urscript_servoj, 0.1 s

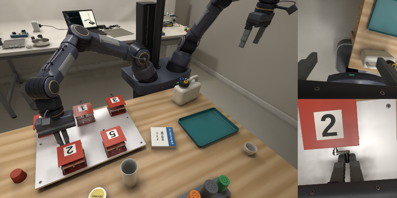R joints -90 -47 -116 62 -48 67 -32, 372 -699 53, 27 -2 -96, -11 -99 -1, 8. L joints -27 29 -1 54 -18 105 22, 488 116 349, 0 0 -100, 0 -100 0, 110. Torso joints 439. Base. Camera 811 -661 556, -63 47 -62, 56 83 6
servoj([-1.5750, -0.8215, -2.0195, 1.0797, -0.8452, 1.1686, -0.5605]) # right
rq_move(237) # right
servoj([-0.4652, 0.5105, -0.0140, 0.9445, -0.3179, 1.8313, 0.3922]) # left
rq_move(0) # left
set_torso([0.439])
set_base([0.000, 0.000, 0.0000])

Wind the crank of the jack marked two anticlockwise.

servoj([-1.5769, -0.8052, -2.0108, 1.0601, -0.8414, 1.1890, -0.5636]) # right
rq_move(239) # right
set_base([0.000, 0.000, 0.0005])
